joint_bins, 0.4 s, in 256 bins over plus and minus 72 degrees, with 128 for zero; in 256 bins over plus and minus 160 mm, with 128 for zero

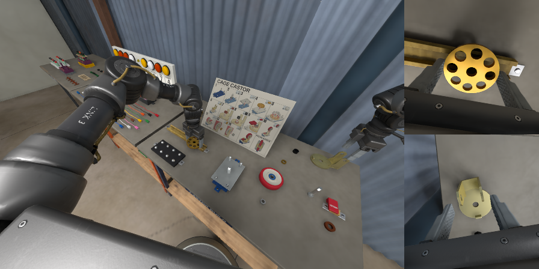R joints 101 32 -140 37 -68 40 18, 635 -534 109, 0 0 -100, -99 15 0, 60. L joints 99 13 -127 77 -58 16 -50, 600 177 30, 0 0 -100, -44 -90 0, 86. Torso joints 739. Base. Camera 129 19 596, 68 16 -72, 23 -97 0

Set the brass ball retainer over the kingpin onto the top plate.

128 128 128 128 128 128 128 139 134 126 134 139 123 127 139 187 128 128 128 128
